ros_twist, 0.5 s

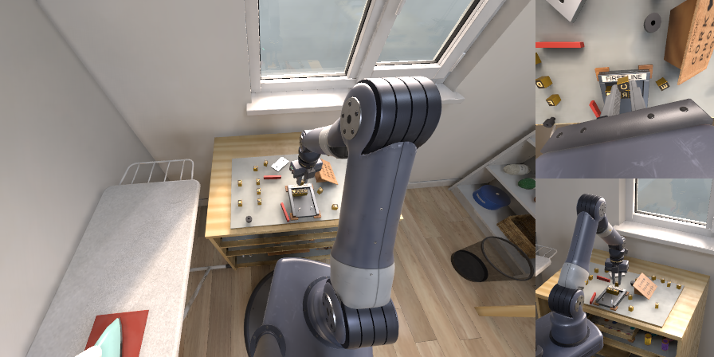R 471 149 80, -1 0 -100, 55 -83 0, 19. Base. Head 15 55. Camera 11 173 724, 55 15 -82, 26 -97 0

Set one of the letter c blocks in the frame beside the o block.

twist: {linear: {x: -0.024, y: -0.068, z: 0.008}, angular: {x: 0.01, y: 0.00, z: 1.93}}
gripper: {position: 0.010}
cmd_vel: {linear: {x: 0.000, y: 0.000}, angular: {z: 0.000}}
head: {pan: 0.00, tilt: 0.00}
